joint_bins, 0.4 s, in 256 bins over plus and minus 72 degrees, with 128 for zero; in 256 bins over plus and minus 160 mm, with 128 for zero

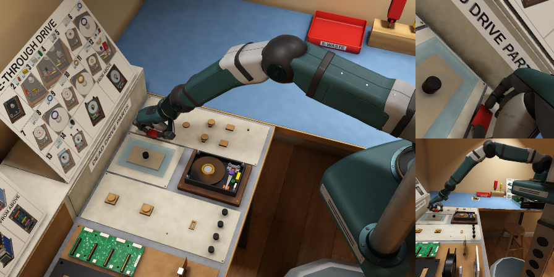R joints -42 74 66 2 -9, 572 482 16, 7 -6 -100, 65 76 0, 18, tips 17 23 107, 17 69 108, 6 44 68. Torso joints 740. Base. Camera -340 606 1145, 59 -19 -79, -31 -95 0

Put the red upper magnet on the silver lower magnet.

128 107 167 111 126 8 128 128 128 128 128 128 128 128 125 128 128 128 128
